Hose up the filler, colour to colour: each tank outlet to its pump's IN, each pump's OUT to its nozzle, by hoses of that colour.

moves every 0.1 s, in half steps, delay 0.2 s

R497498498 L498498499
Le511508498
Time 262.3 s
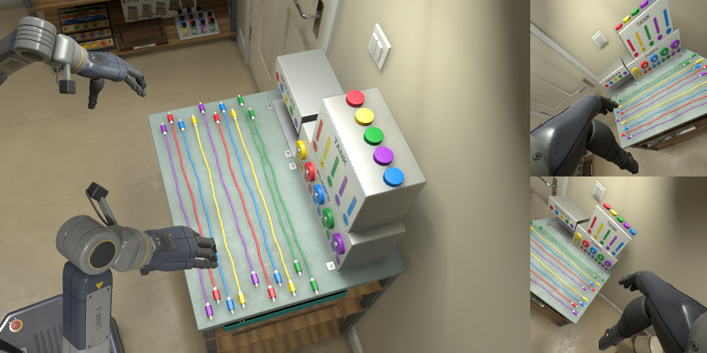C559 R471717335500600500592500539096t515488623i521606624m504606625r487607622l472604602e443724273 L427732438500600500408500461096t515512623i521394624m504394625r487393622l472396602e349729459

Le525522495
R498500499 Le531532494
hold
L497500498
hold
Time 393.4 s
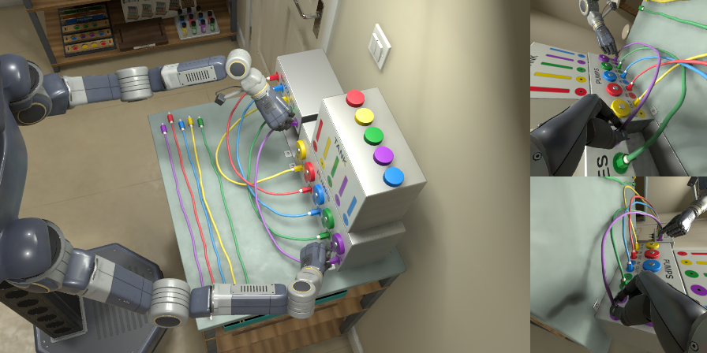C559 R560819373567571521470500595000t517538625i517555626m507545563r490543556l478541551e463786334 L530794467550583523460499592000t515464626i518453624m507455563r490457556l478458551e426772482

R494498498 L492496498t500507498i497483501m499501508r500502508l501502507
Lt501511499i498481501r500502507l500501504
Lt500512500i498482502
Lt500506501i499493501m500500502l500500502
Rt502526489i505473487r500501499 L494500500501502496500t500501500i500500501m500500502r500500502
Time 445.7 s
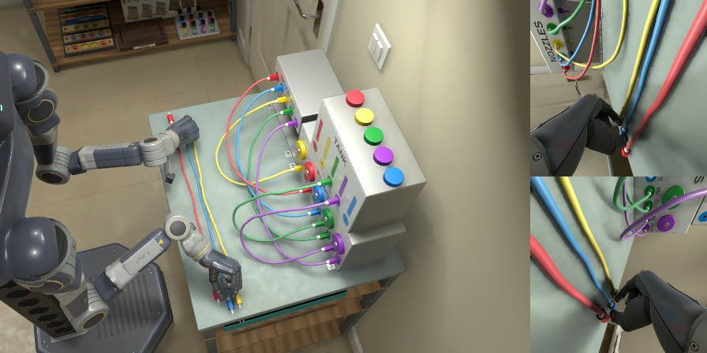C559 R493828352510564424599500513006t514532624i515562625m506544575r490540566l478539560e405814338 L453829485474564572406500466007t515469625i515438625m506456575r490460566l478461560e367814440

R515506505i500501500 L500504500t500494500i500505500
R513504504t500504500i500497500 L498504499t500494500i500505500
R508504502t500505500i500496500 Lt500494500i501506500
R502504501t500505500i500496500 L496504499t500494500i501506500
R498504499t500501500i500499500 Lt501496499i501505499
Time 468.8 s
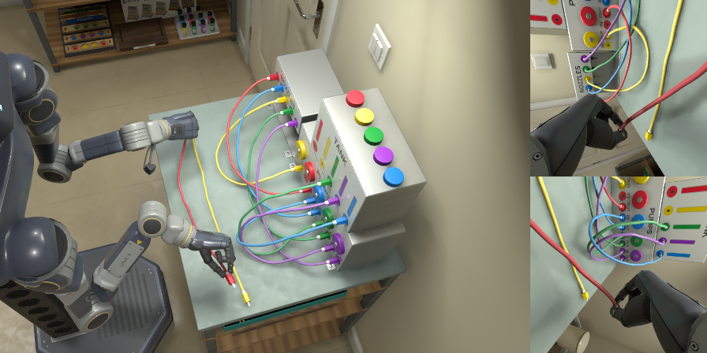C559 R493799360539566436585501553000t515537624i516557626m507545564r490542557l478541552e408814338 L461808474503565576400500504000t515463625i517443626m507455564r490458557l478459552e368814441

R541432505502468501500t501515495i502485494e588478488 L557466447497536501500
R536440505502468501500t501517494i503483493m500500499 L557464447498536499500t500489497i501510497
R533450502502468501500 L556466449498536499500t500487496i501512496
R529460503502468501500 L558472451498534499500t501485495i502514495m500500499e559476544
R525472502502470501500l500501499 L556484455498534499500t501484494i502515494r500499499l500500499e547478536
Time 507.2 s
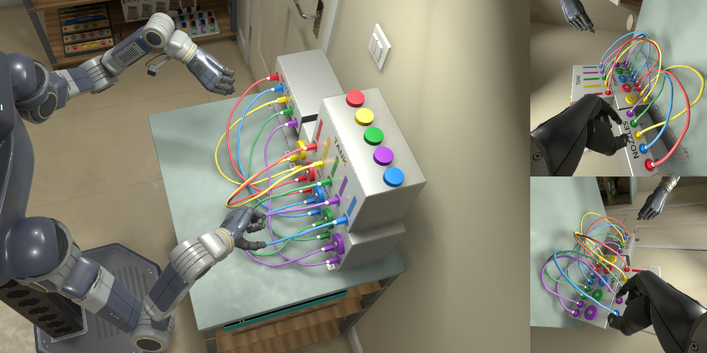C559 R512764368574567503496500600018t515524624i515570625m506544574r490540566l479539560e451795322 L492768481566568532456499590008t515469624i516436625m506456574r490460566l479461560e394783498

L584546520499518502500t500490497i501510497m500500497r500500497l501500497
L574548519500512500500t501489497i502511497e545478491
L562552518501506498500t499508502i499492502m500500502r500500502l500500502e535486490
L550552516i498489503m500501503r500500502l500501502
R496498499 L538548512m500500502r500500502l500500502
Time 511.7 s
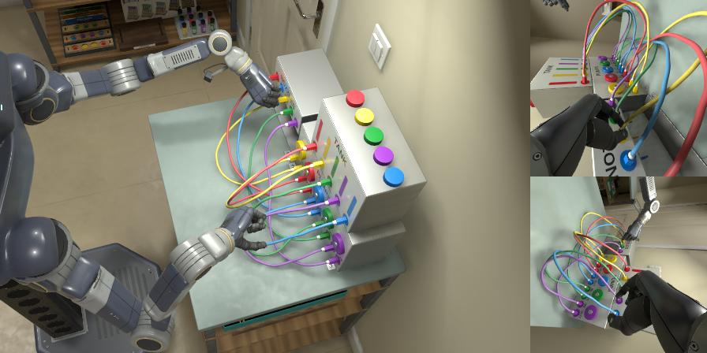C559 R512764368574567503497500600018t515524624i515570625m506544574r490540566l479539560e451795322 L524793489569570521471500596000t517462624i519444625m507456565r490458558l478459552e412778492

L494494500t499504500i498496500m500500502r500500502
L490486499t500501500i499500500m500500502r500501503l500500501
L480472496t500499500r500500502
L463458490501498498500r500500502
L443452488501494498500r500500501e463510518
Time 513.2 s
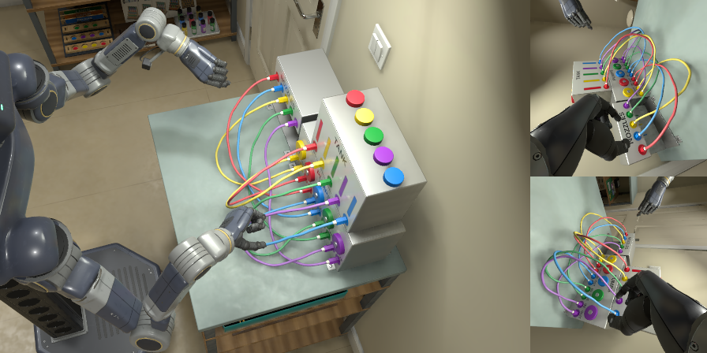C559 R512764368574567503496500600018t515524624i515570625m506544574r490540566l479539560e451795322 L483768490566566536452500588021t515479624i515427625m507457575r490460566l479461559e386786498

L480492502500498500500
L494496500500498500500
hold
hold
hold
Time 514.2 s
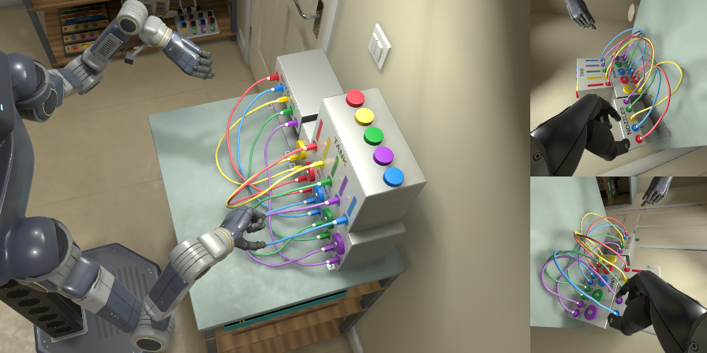C559 R512764368574567503496500600018t515524624i515570625m506544574r490540566l479539560e451795322 L474763492563567539447500585022t515479624i515427625m507457575r490460566l479461559e382785499

hold
hold
hold
hold
hold
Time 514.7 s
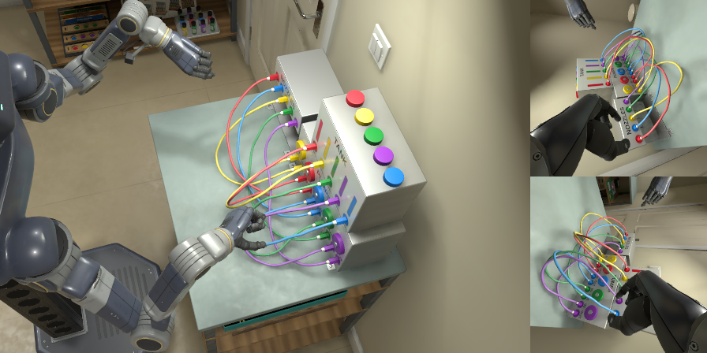C559 R512764368574567503496500600018t515524624i515570625m506544574r490540566l479539560e451795322 L474763492563567539447500585022t515479624i515427625m507457575r490460566l479461559e382785499

done
